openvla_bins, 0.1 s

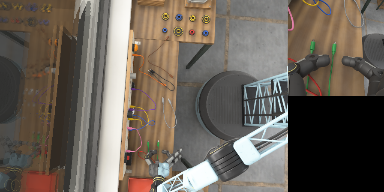R 90 321 1411, 6 -65 76, 99 -2 -10, 24, tips 0 -25 158, 30 125 157, 0 23 160, -30 123 159. Base. Camera 1467, 1 -9 -100

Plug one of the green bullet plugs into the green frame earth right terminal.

128 122 132 128 127 119 40 128 128 128 128 128 128 128 128 128 128 128 128 128 128 128
